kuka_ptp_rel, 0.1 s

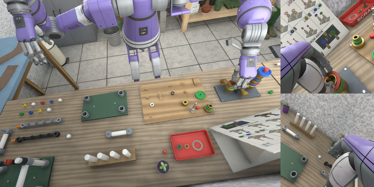R joints 3 70 78 124 91 -110 15, 294 -438 317, 0 1 -100, 100 0 0, 96, tips 15 -12 123, 21 106 124, 4 106 125, -13 107 122. L joints 130 91 -117 113 73 -43 19, 459 386 90, 1 0 -100, -98 18 -1, 21, tips 15 -31 123, 24 -68 126, 6 -65 124, -10 -40 66. Torso joints 442. Base. Camera 791 -78 663, -53 -1 -85, 14 99 -9

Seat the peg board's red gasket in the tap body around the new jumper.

R: PTP_REL {A1 0.00, A2 0.08, A3 -0.04, A4 0.01, A5 0.01, A6 0.04, A7 0.07}
L: PTP_REL {A1 -0.10, A2 -0.12, A3 -0.03, A4 -0.10, A5 -0.05, A6 0.14, A7 0.08}
L: GRIP(34.8)
L: SET_thumb({thumb_x -0.3, thumb_y 1.6, thumb_z -0.1})
L: SET_index({index_x -0.8, index_y 1.2, index_z 0.2})
L: SET_middle({middle_x -0.2, middle_y -1.4, middle_z 0.4})
